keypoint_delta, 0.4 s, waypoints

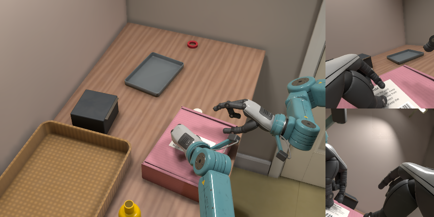R 180 826 816, -84 50 21, -42 -85 33, 39, tips 15 10 124, 15 84 125, 7 43 74. L 86 872 781, 17 79 59, 78 27 -57, 5, tips 7 -32 123, 16 -60 125, 6 -44 75. Base. Camera 960, 1 69 72, 100 -1 0

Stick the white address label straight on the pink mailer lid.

R502495523498497500502505497t500500500i500500500m500500500 L497498506503503495496501500t509504503i500500500m500500500 B500500500
